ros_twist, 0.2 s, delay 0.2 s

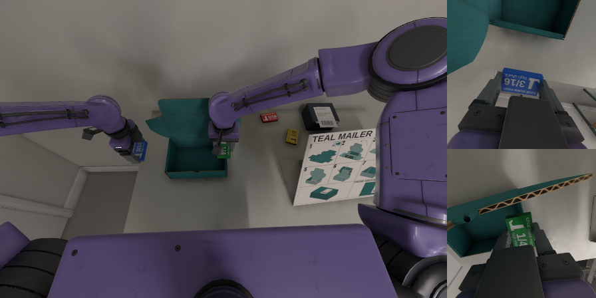R 427 -17 125, 0 -1 -100, -7 -100 1, 47. L 424 299 125, 0 1 -100, -100 0 0, 77. Base. Head -2 61. Camera 116 -2 676, 48 -2 -88, -4 -100 0

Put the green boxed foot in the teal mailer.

right_twist: {linear: {x: -0.003, y: 0.013, z: 0.000}, angular: {x: 0.01, y: 0.01, z: 0.02}}
right_gripper: {position: 0.043}
left_twist: {linear: {x: 0.000, y: 0.000, z: 0.000}, angular: {x: 0.00, y: 0.00, z: 0.00}}
left_gripper: {position: 0.073}
cmd_vel: {linear: {x: 0.000, y: 0.000}, angular: {z: 0.00}}
head: {pan: 0.00, tilt: 0.00}
